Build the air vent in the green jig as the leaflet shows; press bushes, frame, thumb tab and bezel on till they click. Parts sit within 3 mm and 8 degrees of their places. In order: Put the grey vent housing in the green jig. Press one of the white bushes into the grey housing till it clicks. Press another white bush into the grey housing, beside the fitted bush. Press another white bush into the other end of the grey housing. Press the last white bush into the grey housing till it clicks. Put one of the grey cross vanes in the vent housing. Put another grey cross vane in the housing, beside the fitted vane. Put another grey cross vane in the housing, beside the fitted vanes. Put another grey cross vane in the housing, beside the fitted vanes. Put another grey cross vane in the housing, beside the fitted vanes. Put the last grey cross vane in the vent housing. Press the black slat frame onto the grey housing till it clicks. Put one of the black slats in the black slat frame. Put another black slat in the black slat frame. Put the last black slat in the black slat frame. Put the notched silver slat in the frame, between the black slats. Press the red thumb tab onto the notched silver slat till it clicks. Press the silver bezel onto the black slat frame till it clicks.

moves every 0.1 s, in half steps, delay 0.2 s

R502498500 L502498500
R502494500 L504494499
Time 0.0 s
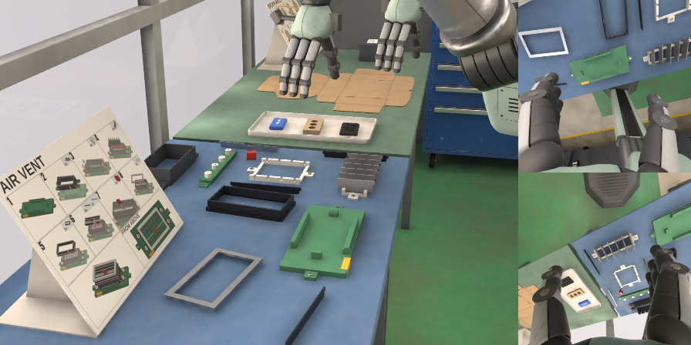C523 R581589637500600500440499420126t500425645i523574647m500574647r477574647e645503676 L526584571500600501560499580126t500576645i523426647m500426647r477426647e538501497

R504484499e498486500 L504484499e499486504
R504470499e498470500 L502470500e497470505
R502458500e498460500 L502458500e499458504
R504450499e500458498 L504450499e503456504
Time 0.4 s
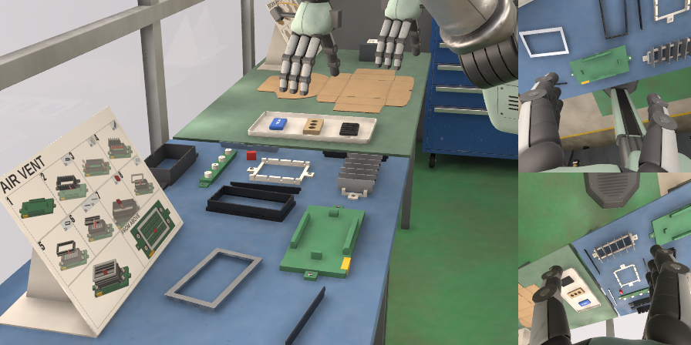C523 R581587637500600499440499420126t500425645i523574647m500574647r477574647e645502676 L526581571500600501560499580126t500576645i523426647m500426647r477426647e539499497

R504450499e500458498 L504448499e503456504
R502456500e498460500 L504454499e499458504
R502458500e498460500 L502458500e499458504
R502458500e498458498 L502458500e499458504
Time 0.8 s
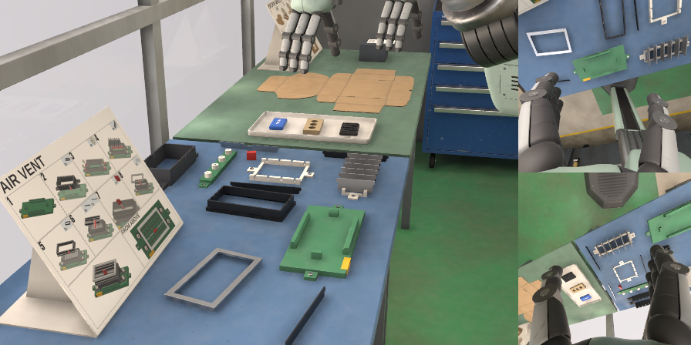C523 R581576637500600500440499420126t500425645i523574647m500574647r477574647e645492675 L526571571500600501560499580126t500576645i523426647m500426647r477426647e539490497

R502458500e498460500 L502458500e499460504
R504462499e496462501 L504462499e497462505
R504460499e496462501 L504460499e497460505
R502456500e498458500 L502456500e499458504
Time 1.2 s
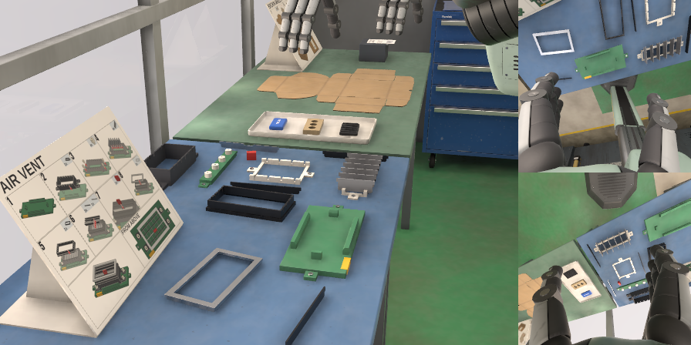C523 R581567637500600499440499420126t500425645i523574647m500574647r477574647e645483675 L526562571500600501560499580126t500576645i523426647m500426647r477426647e539481497

R502460500e496460501 L502458500e499460504
R504470499e495464503 L504468499e495464505
R504482499e495476503 L504482499e493476504
hold
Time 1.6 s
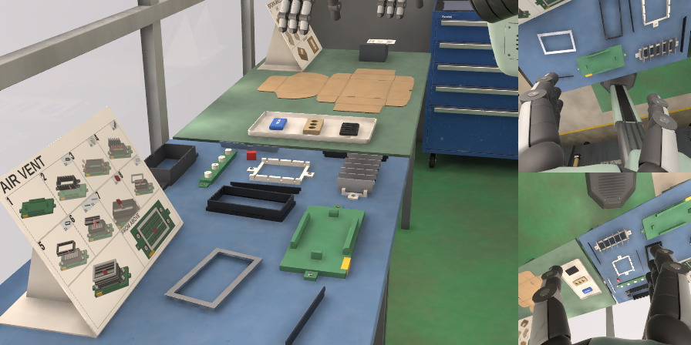C523 R581559637500600499440499420126t500425645i523574647m500574647r477574647e645474675 L526553571500600501560499580126t500576645i523426647m500426647r477426647e539472497

hold
hold
hold
hold
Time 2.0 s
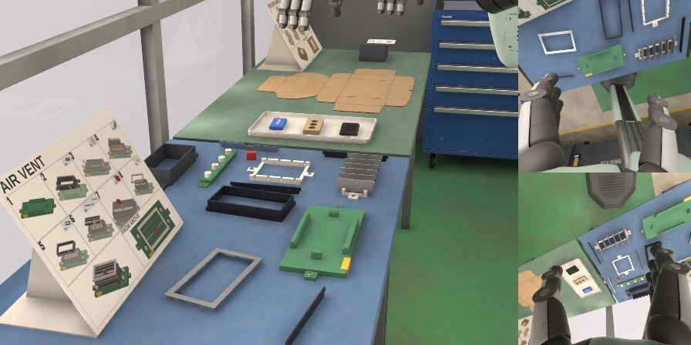C523 R581558637500600499440499420126t500425645i523574647m500574647r477574647e644471676 L526552571500600501560499580126t500576645i523426647m500426647r477426647e538469497

R500506508500494500500t500503500i500497500m500497500r500497500e499496496 L495504495500498500500
R494516520500486500500t500505500i500495500m500495500r500495500e498500498 L483512487500494500500
R488532531500478500500e493512508 L469526480500490500500
R484548542500470500500t500502501i500499500m500499500r500499500e487522515 L458538474500488500500
R480562553500464500500t500514504i500493502m500493502r500493502e482530520 L448550466500484500500
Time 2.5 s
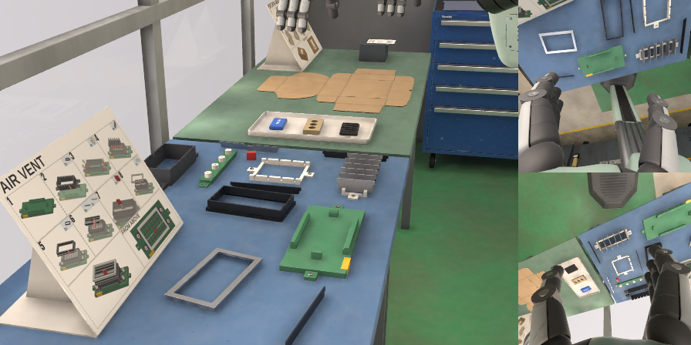C523 R580559639500600500444500417125t500428645i523570647m500570647r477570647e645471675 L524553570500600501558499581126t500576645i523426647m500426647r477426647e538470496

R477570558500460502500t500501500i500499500m500499500r500499500e480534521 L443558461500482502500
R477574558500458502500t500508502i500496501m500496501r500496501e477536519 L443562461498482502500
R479574557500458502500t500518502i500491502m500491502r500491502e475538517 L443562461498482502500e487520497
R480574559500460502500t500497498i500502499m500502499r500502499e472538514 L445558462500482502500e489514498
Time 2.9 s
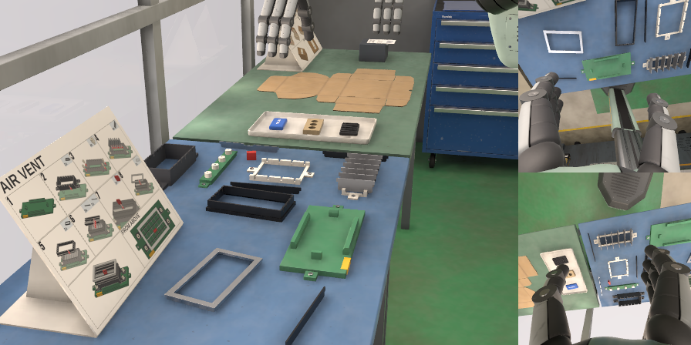C523 R575573650500600500468500405113t500435648i523566648m500566648r477566648e641477679 L513564563500600501549499587126t500576645i523426647m500426647r477426647e533477492

R480574559500460502500t500504500i500498500m500498500r500498500e473550520 L448554464500484502500e485524497
R478576560500458502500t500488496i500506498m500506498r500506498e473568528 L455548469500486502500
R478578560500458502500e476578530 L464542475500488502500
R478576560500460502500e476572521 L474530481498490500500
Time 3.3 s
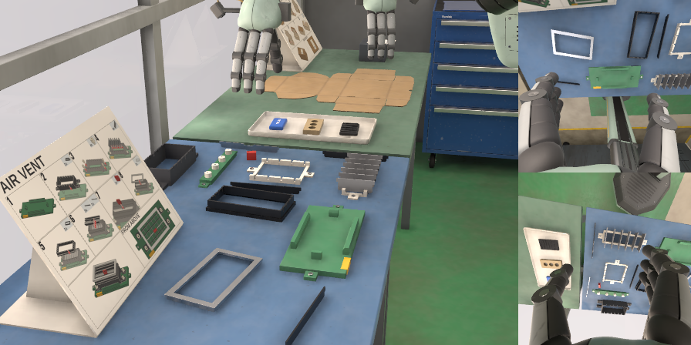C523 R571588662500600500495500400105t500441648i523563648m500563648r477563648e636486684 L501576556500600500538499593126t500576645i523426647m500426647r477426647e530482490

R480576559500460502500e477568515 L483520487498494500500
R480576559500460502500e476564511 L494510493
R478576560502460502500e475564507
R477576558502460502500t500499500e470572502
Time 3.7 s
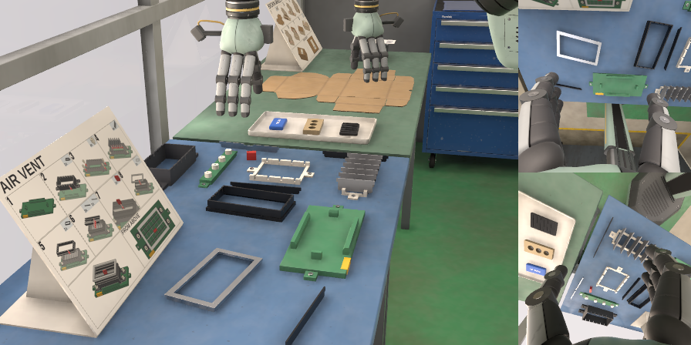C523 R565608677500600499530499405117t500432645i523567647m500567647r477567647e631502689 L492586551501600500530500596126t500576645i523426647m500426647r477426647e527486490

R477578558500460502500e471576500
R477578558500460502500e470570494
R478570554500462502500e469566490 L502498502
R483562544500468502500
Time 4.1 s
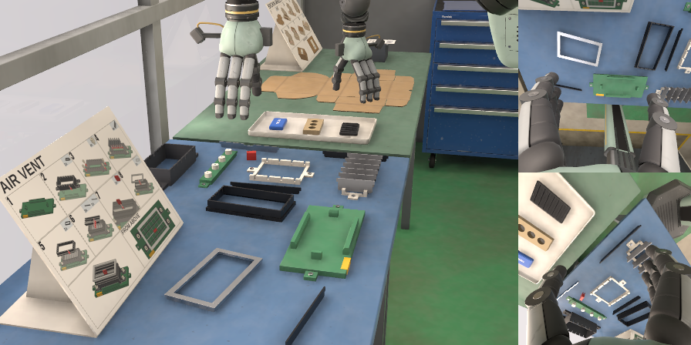C523 R560625691500600500557500418119t500431645i523567647m500567647r477567647e626517690 L492586550500600500530500596126t500576645i523426647m500426647r477426647e527487490

R485552538500474502500
R490538529503480504500e479540486
R496526519502486502500e483538489
R500514508e486524491
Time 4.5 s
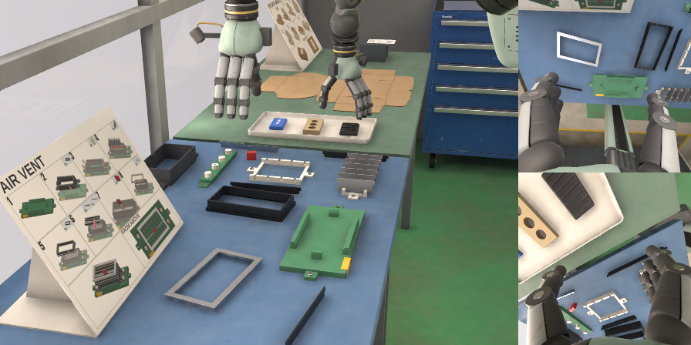C523 R556638701500600500574499433119t500431645i523567647m500567647r477567647e619529687 L492586551500600500530500596126t500576645i523426647m500426647r477426647e527487490

R500502502500498502500e495508495
Re494502499
hold
hold
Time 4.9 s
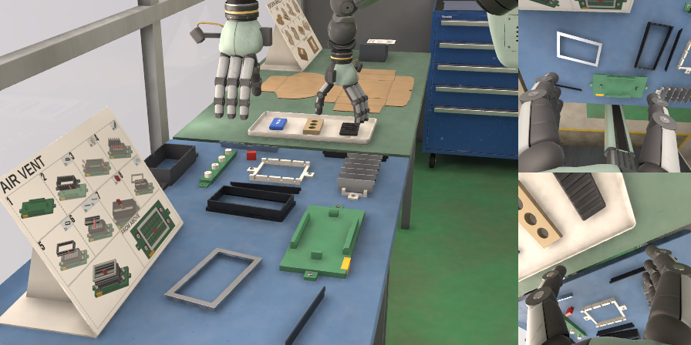C523 R554643704500600500580501440119t500431645i523567647m500567647r477567647e618533686 L492586551500600500530500596126t500576645i523426647m500426647r477426647e527487490

hold
hold
R504498499 L504496499
R506498499 L506496499
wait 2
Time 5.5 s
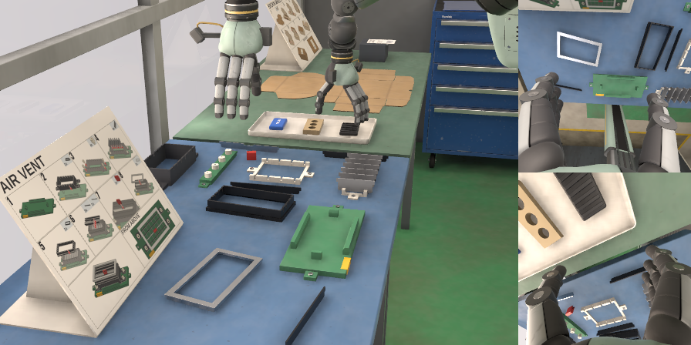C523 R554643704499600500580501440119t500431645i523567647m500567647r477567647e618533686 L492586551500600500530500596126t500576645i523426647m500426647r477426647e527487490

hold
hold
R504498499 B504502503
B512505509
B520509516
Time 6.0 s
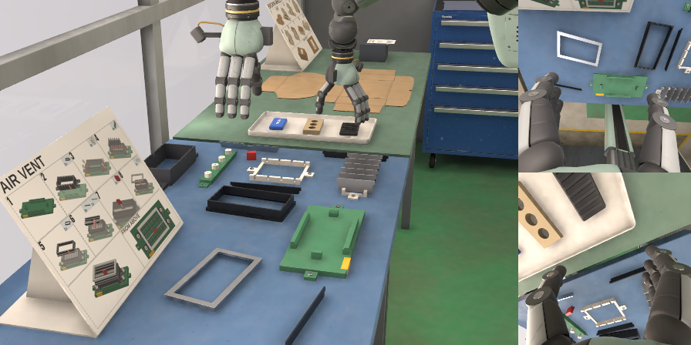C523 R555643704499600500580501440119t500431645i523567647m500567647r477567647e618533686 L492586550500600500530500596126t500576645i523426647m500426647r477426647e527487490

B527513522
B534516527
B540519532
B543521535
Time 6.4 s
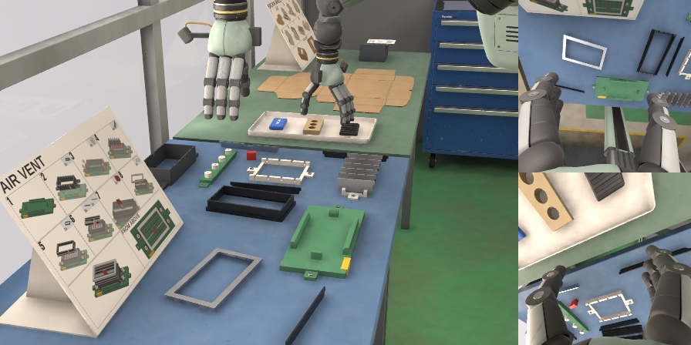C523 R541643702499600500583501444119t500431645i523567647m500567647r477567647e604533686 L485586546500600500525500597126t500576645i523426647m500426647r477426647e522487487

B546523538
L505496497 B548524539
B549524541
B548523540
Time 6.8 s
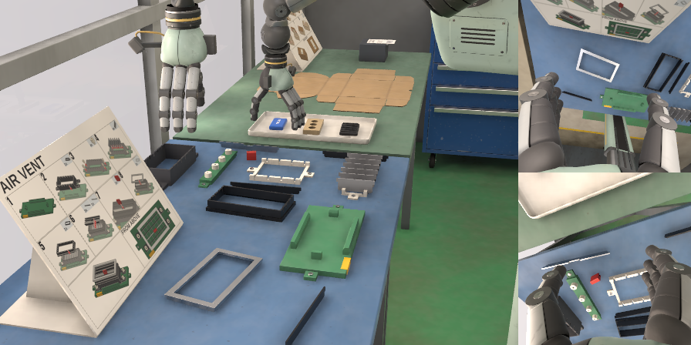C523 R504644693499600500588501453119t500431645i523567647m500567647r477567647e570533685 L466586532500600500515500599126t500576645i523426647m500426647r477426647e510487477

B546523538
B542520533
B537518530
B530514525
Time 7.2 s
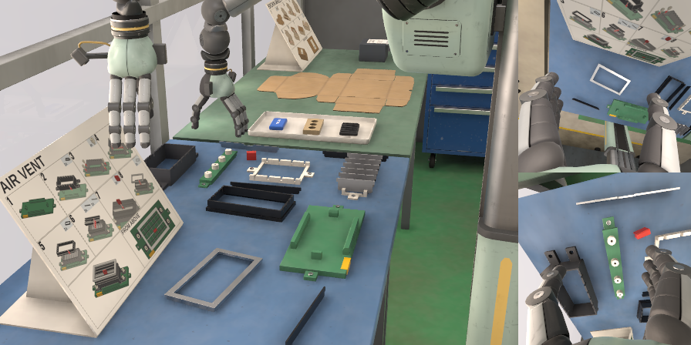C523 R466643679499600500593501464119t500431645i523567647m500567647r477567647e532533678 L447586514500600500503500600126t500576645i523426647m500426647r477426647e497487465

B524511520
B516507513
B509504507
hold
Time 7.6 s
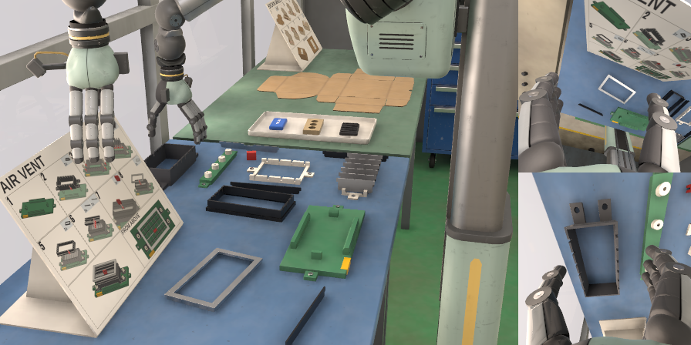C523 R441643667499600500596501471119t500431645i523567647m500567647r477567647e508532672 L435586501500600500495500600126t500576645i523426647m500426647r477426647e490486456

hold
hold
hold
hold
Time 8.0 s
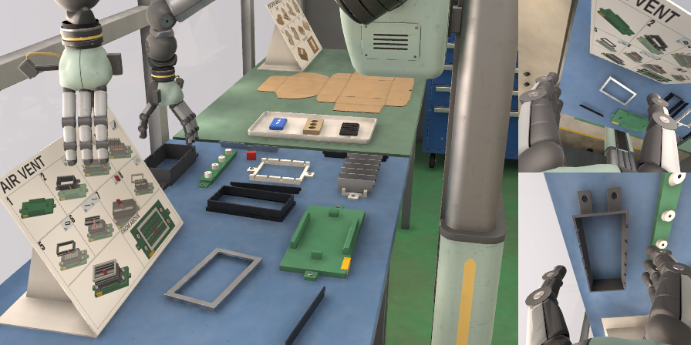C523 R438643665499600500596501472119t500431645i523567647m500567647r477567647e504533671 L434586499500600500494500600126t500576645i523426647m500426647r477426647e489486455

hold
hold
hold
hold
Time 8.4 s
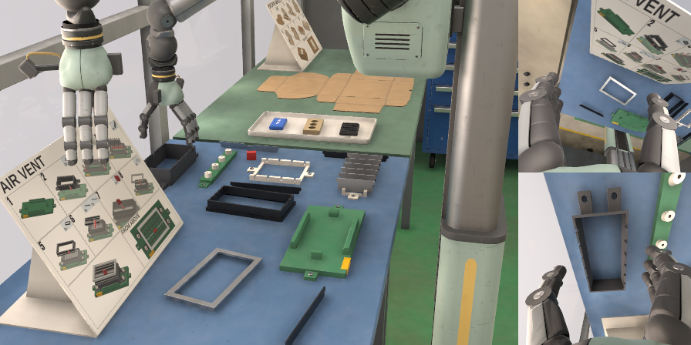C523 R438643665499600500596501472119t500431645i523567647m500567647r477567647e504533671 L434586499500600500494500600126t500576645i523426647m500426647r477426647e488486455

R504500499
R501510496
R500520490
R501532485
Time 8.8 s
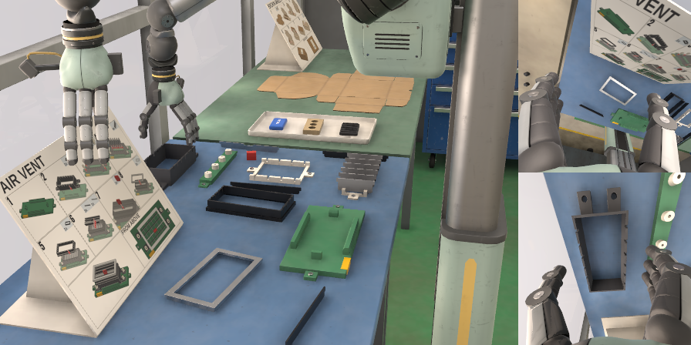C523 R438643665499600500596501472119t500431645i523567647m500567647r477567647e504533671 L434586499500600500494500600126t500576645i523426647m500426647r477426647e488486455

R501540485
R502540491
R502534498
R504528499
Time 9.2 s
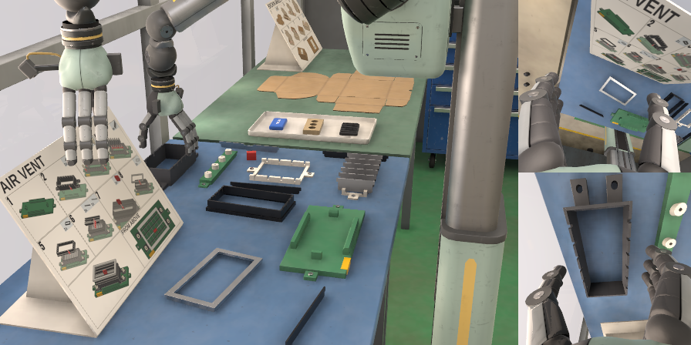C523 R438650662499600500596501472119t500431645i523567647m500567647r477567647e502538668 L434586499500600500494500600126t500576645i523426647m500426647r477426647e488486455

R504520499
R502510502500500500500
hold
R504498501
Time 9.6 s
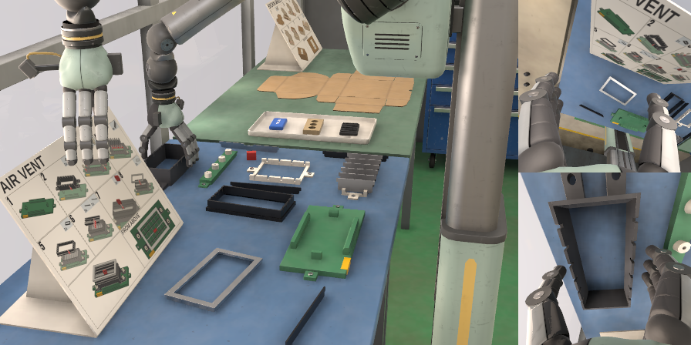C523 R437657662499600500596501472119t500431645i523567647m500567647r477567647e501543665 L434586499500600500494500600126t500576645i523426647m500426647r477426647e488486455

hold
Rt500502500i500499500m500499500r500499500
Rt500506500i500495500m500495500r500495500
Rt500509500i500492500m500492500r500492500
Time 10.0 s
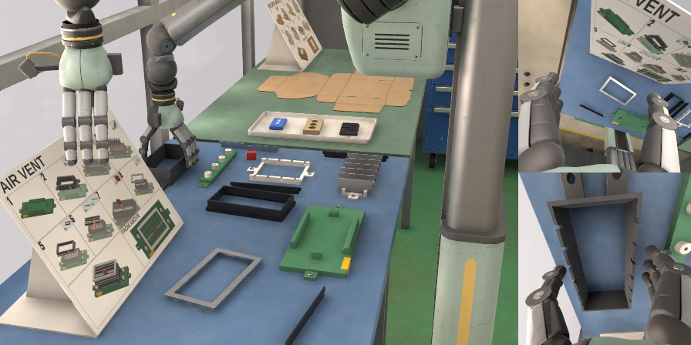C523 R437657662499600500596501473119t500431645i523567647m500567647r477567647e501543665 L434586499500600500494500600126t500576645i523426647m500426647r477426647e488486455

Rt500511500i500490500m500490500r500490500
Ri500490500m500490500r500490500
Rt500507500i500489500m500489500r500489500
Rt500506500i500489500m500489500r500489500
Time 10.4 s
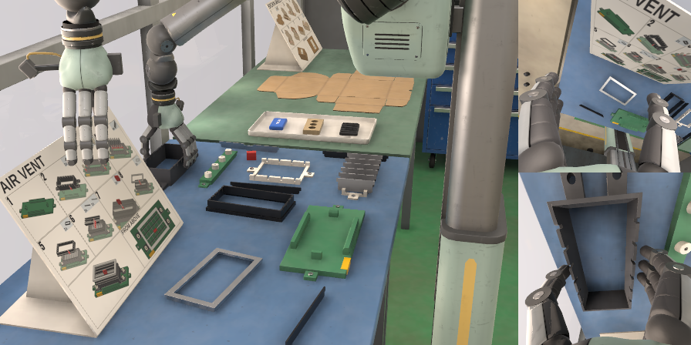C523 R437657662499600500596501472099t500441645i523558647m500558647r477558647e501543665 L434586499500600500494500600126t500576645i523426647m500426647r477426647e488486455

Rt500498501i500501500m500501500r500501500
Rt500513502i500496501m500496501r500496501
Rt500529500i500489500m500489500r500489500
Rt500536497i500483500m500483500r500482500
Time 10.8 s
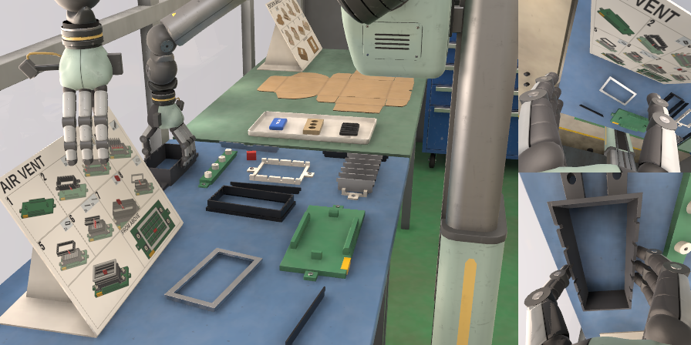C523 R437657662499600500596501472091t500442645i523551647m500551647r477551647e501543665 L434586499500600500494500600126t500576645i523426647m500426647r477426647e488486455

Ri500482500m500482500
R504496499t500538493i500476497m500475497r500475497
R504486499
R507472496
R521464483t500540494i500478498m500478498r500478498
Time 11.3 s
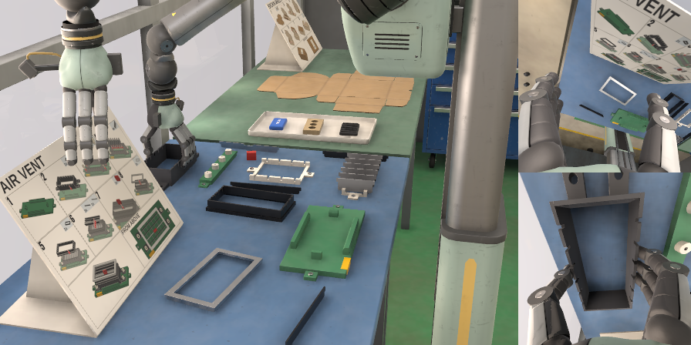C523 R437657661499600500596501473086t500447646i523550647m500550647r477550647e501543665 L434586499500600500494500600126t500576645i523426647m500426647r477426647e488486455

R536462466
R553466448
R564472434
R569480428
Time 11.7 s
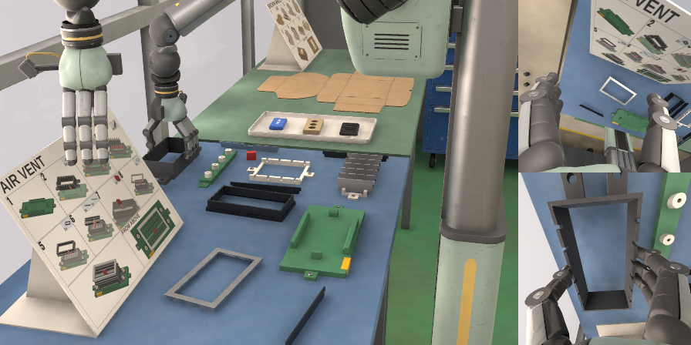C523 R441651657499600500596501472086t500445645i523548647m500548647r477548647e504537670 L434586499500600500494500600126t500576645i523426647m500426647r477426647e488486455

R572484426e506486511
R571486428
R569488428
R572490426
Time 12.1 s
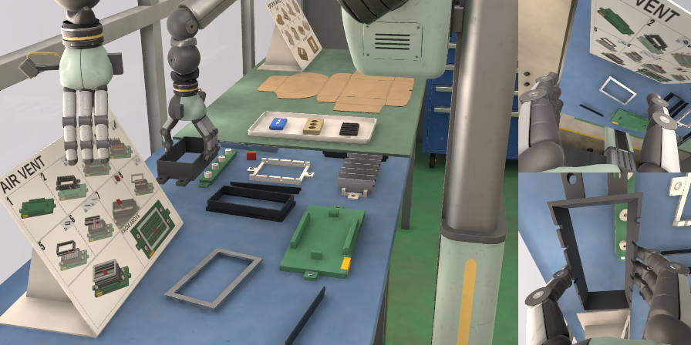C523 R455647642499600500596501472086t500445645i523548647m500548647r477548647e508533676 L434586499500600500494500600126t500576645i523426647m500426647r477426647e488487455

R572492426
R572494426
R572496426
R572496426
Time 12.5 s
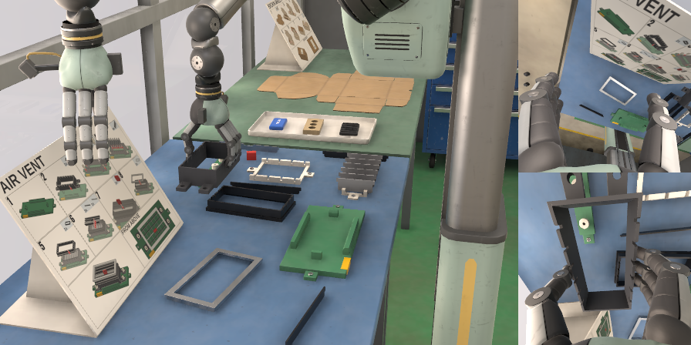C523 R470645625499600500596501472086t500445645i523548647m500548647r477548647e508533676 L434586499500600500494500600126t500576645i523426647m500426647r477426647e488487455

R572498426e477512466
R572498426e473512457
R571498428e472514453
R572498426
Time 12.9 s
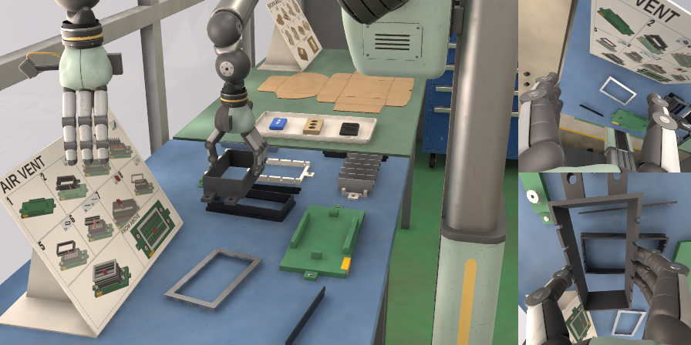C523 R485644608499600500596501472086t500445645i523548647m500548647r477548647e503536670 L434586499500600500494500600126t500576645i523426647m500426647r477426647e488486455

R571500428498500500500
R569502430
R564502436
R556500443
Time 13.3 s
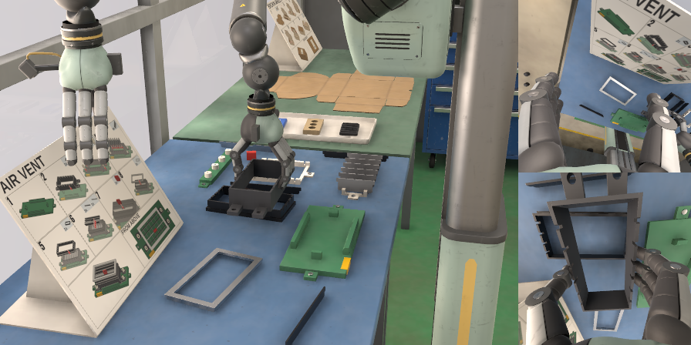C523 R500645591499600500596501472086t500445645i523548647m500548647r477548647e497541657 L434586499500600500494500600126t500576645i523426647m500426647r477426647e488486455

R549502451e481502430
R537502464e483484438
R528502476e489488457
R516500488
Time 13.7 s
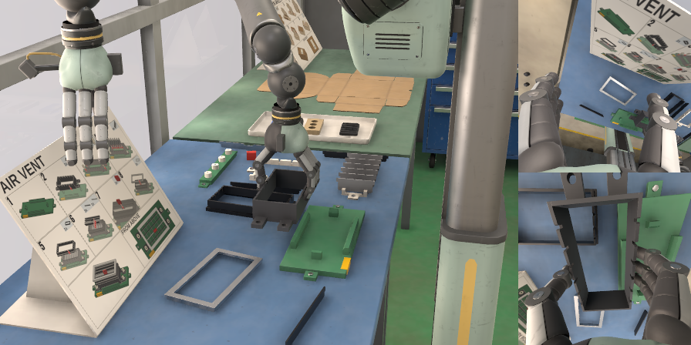C523 R512645578499600499596501472086t500445645i523548647m500548647r477548647e492544642 L434586499500600500494500600126t500576645i523426647m500426647r477426647e488486455

hold
hold
hold
B499501500
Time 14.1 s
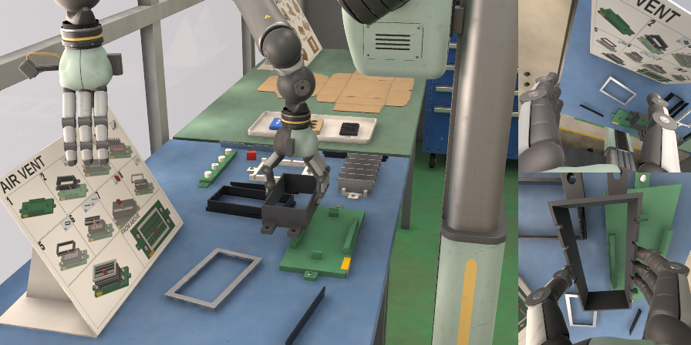C523 R516646574499600499596501472086t500445645i523548647m500548647r477548647e491543636 L434586499500600500494500600126t500576645i523426647m500426647r477426647e488486455

B491504500
B478510499
B465517499
B460519499
